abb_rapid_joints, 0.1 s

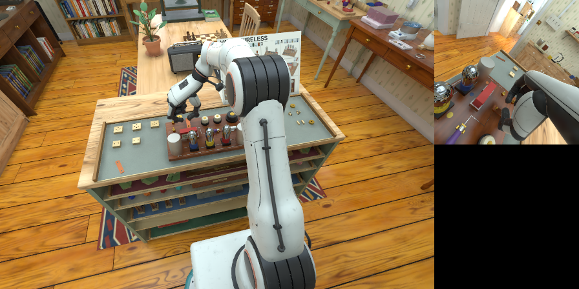R joints 1 37 77 13 89 -137, 661 128 67, 0 1 -100, -10 99 1, 4, tips 25 48 155, 26 85 157, 9 63 101, -14 57 90, -31 56 80. Torso joints 461. Base. Camera 17 139 673, 62 -14 -77, -23 -97 0
MoveAbsJ [0.5,37.0,77.4,13.1,88.9,-136.5], vmax, fine, tool0;
g_MoveTo 3.9;
Set_thumb [24.6,48.5,154.9];
Set_index [25.8,84.8,156.6];
Set_middle [9.1,62.6,100.7];
Set_ring [-13.8,56.7,90.3];
Set_little [-30.9,55.9,79.9];
Set_torso [461.4];
Set_base [0.0,0.0,0.0];

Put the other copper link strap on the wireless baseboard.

MoveAbsJ [-2.8,34.7,79.5,13.4,88.5,-135.7], vmax, fine, tool0;
g_MoveTo 10.8;
Set_thumb [24.6,43.5,154.9];
Set_index [24.8,89.8,156.6];
Set_middle [9.1,62.6,103.7];
Set_ring [-14.5,57.3,92.6];
Set_little [-30.1,56.2,81.4];
